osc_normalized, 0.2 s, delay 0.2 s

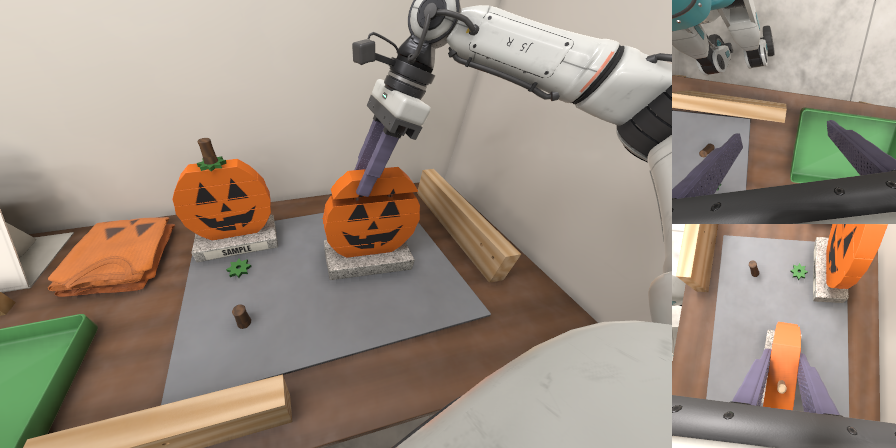R 487 -295 234, 11 31 -94, 94 -35 -1, 38. L 360 255 259, 0 0 -100, 0 100 0, 128. Base. Head -30 41. Camera 143 -42 494, 66 -38 -65, -50 -87 0

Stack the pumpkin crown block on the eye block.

[0.000, 0.000, -0.026, 0.000, 0.000, 0.000, 0.10, 0.000, 0.000, 0.000, 0.000, 0.000, 0.000, -1.00, 0.000, 0.000, 0.000, 0.000, 0.000]
